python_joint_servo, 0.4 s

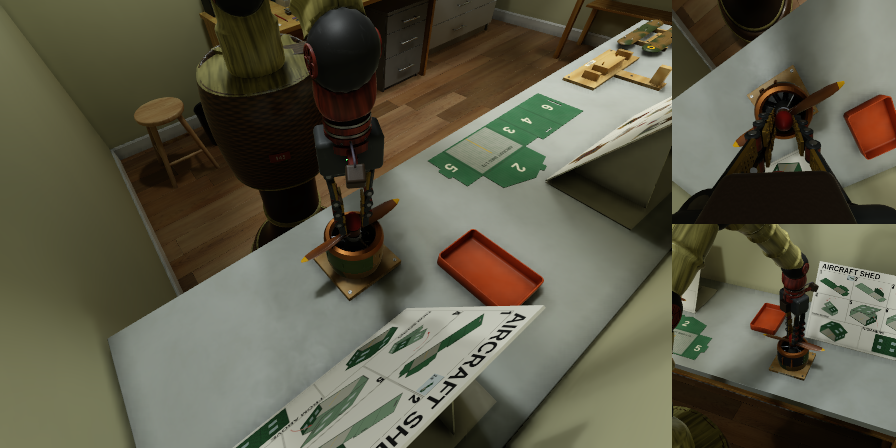R joints -10 24 21 95 1 40 -163, 606 102 140, 0 1 -100, 13 99 1, 28. Torso joints 291. Base. Camera 965 9 567, -63 11 -77, 26 96 -7
arm.servo_j([-0.171, 0.420, 0.359, 1.653, 0.010, 0.700, -2.852])
arm.gripper.move(0.028)
torso.move(0.291)
base.move(0.000, 0.000, 0.000)

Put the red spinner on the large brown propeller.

arm.servo_j([-0.174, 0.422, 0.368, 1.645, 0.001, 0.697, -1.978])
arm.gripper.move(0.000)
